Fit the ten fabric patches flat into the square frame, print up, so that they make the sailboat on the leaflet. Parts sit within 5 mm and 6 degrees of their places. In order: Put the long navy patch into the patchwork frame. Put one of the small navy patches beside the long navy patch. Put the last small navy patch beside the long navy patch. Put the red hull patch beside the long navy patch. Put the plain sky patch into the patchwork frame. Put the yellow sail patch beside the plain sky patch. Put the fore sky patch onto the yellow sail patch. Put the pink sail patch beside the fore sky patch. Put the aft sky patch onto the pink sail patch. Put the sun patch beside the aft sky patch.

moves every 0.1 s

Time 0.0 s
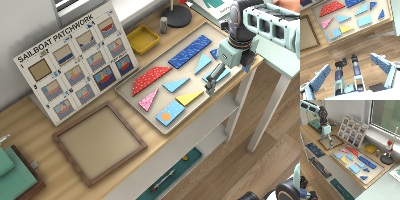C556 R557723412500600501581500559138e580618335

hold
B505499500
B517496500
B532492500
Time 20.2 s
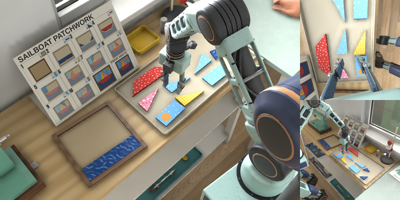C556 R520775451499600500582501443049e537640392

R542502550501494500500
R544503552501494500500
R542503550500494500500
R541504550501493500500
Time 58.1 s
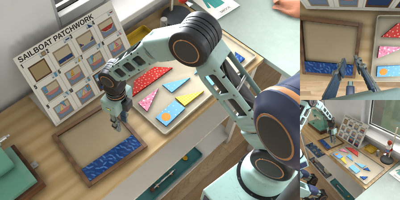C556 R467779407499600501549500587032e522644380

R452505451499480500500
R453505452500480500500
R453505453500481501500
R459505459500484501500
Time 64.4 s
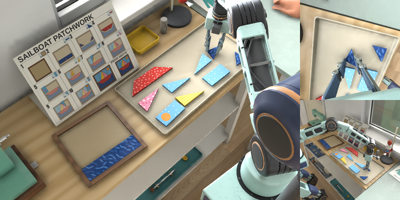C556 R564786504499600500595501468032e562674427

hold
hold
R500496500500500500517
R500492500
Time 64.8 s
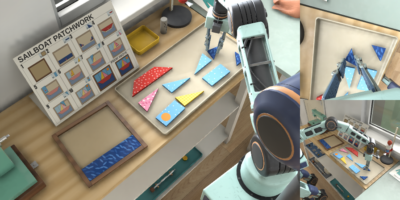C556 R564784504499600500595501468036e562673427

R499490501
R499492501500499500500
R499494501
R500496500
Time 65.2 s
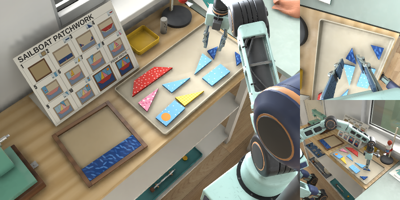C556 R563781505499600501595501469049e562671426

R500498500
hold
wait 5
R500510500
R500518499
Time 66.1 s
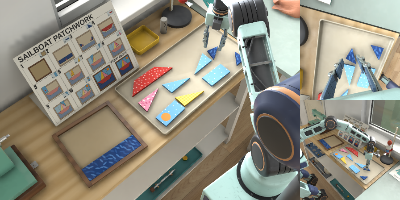C556 R563780505499600501595501469049e562672426

R500517499
R500509500501500500483
hold
R499502500
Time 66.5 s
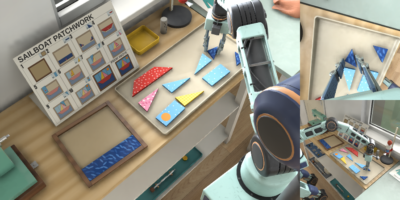C556 R564787504499600501595501469042e562674427

hold
R499501500
R500494500
R499488499
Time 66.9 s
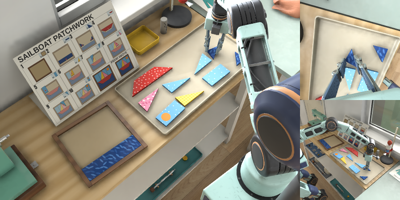C556 R563786504499600501595501469032e562674427

R493488493500497499500
R485493485500494499500
R475494474500490500500
R467493466500486500500
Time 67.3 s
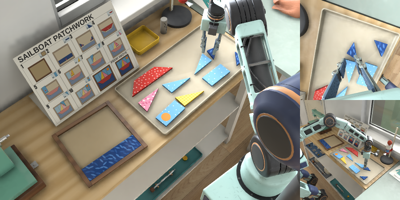C556 R559782500500600501597501474032e559666423

R459493458500483500500
R454494453499481500500
R452494450499480500500
R452495451499480499500
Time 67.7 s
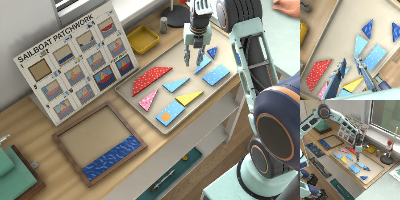C556 R540780481499600501600501501032e550653412

R453496451499480499500
R452497451499480500500
R452497450499480500500
R453498451499480500500
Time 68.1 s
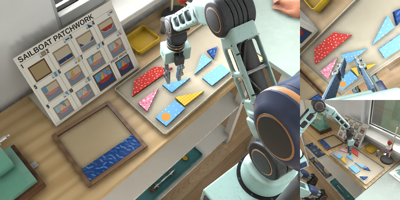C556 R517778457500600501594500534032e542645401

R453499452500481500500
R453499452500481500500
R451500450499480500500
R453501452499480500500
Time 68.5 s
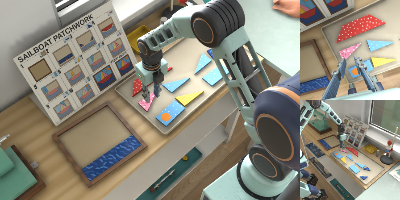C556 R498777439500600501582499557032e533642391

R453502452499480500500
R453502452500481500500
R453503452500481500500
R453504451499480500500
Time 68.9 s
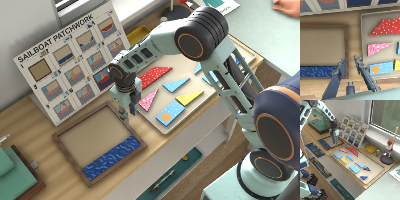C556 R477778418500600501561499579032e524643382

R452505451499480501500
R452505452500480501500
R452505451500480500500
R454505453500481500500
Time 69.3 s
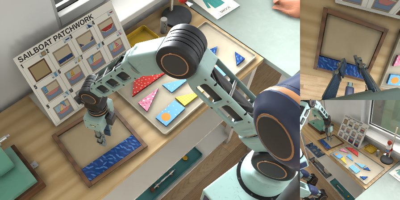C556 R454780394500600501531499595032e513649375

R460505459500484501500
R469504468500489501500
R478503477500493501500
R485502485499496501500
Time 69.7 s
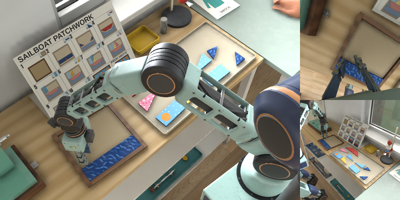C556 R439782379500600501513499599032e505656368

R493501493
R497500498
R499500499
hold
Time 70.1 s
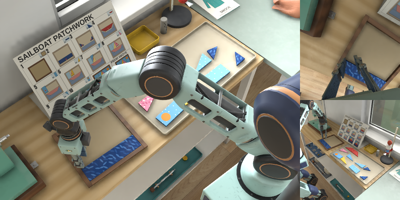C556 R437782378499600500512500599032e504657368

hold
hold
hold
R507495507500503500517
R515489516500507500500
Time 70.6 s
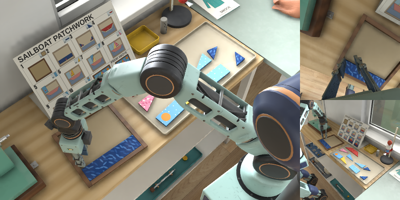C556 R438782378499600500514500599032e505656368

R525485526500511500500
R533486534500514500500
R540489542500517500500
R544492546500518499500
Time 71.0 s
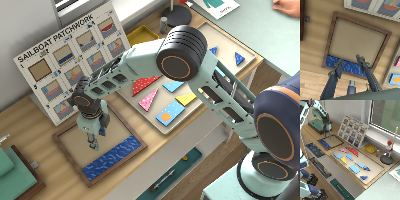C556 R454776395499600500537500593049e514647373

R547494549500520499500
R547496548500520500500
R546496548500520500500
R548496549500520499500
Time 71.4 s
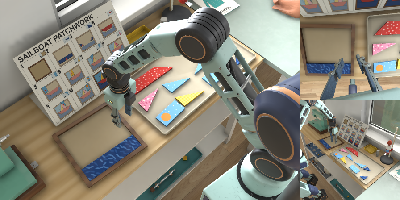C556 R472774413499600500560501580049e525641381

R547497549500520499500
R546498548500520500500
R547499549500520500500
R548499549500520499500
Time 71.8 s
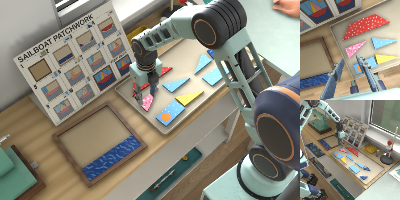C556 R496773437499600500583501555049e534640389

R547500548500520499500
R545501548500520500500
R546502548500520500500
R546503548501519500500
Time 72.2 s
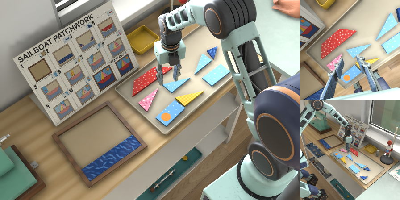C556 R516773458499600500596501528049e542643398

R546503548501519500500
R548503549500520499500
R546504548500520500500
R546505549501520500500
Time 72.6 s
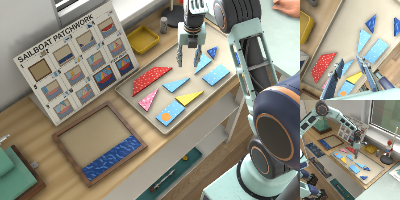C556 R535775476499600500600501502049e549650409

R547506549501520500500
R547506548501520500500
R540505541501516500500
R531504533501512500500
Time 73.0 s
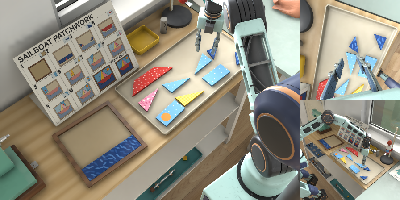C556 R556777498499600500596501472049e557663421

R520503522501507500500
R513502514
R508501508501501500500
hold
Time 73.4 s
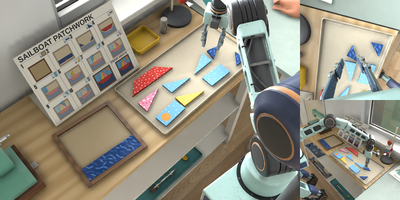C556 R561778503499600501595501467049e561669424

hold
R500500500500500499500
hold
hold
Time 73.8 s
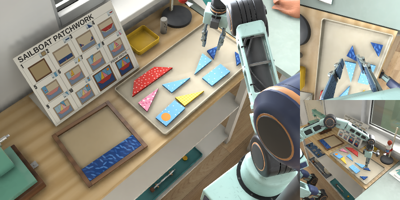C556 R561778504500600501594501467049e560669424

hold
R503508502500498500500
R507515504500497500500
R506518503
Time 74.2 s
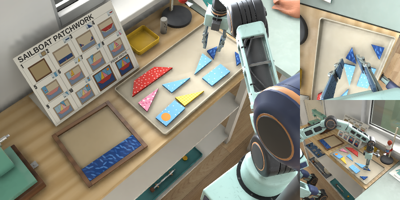C556 R563782505500600500595500470049e561671426

R502515501
R499512500
R500508500500500500483
R500504500
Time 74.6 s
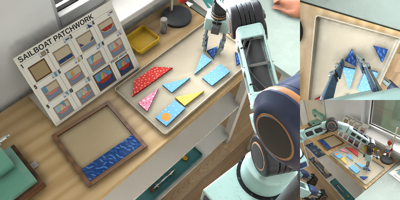C556 R563786505500600500595500470047e562675427

hold
hold
R500500500
R500495500
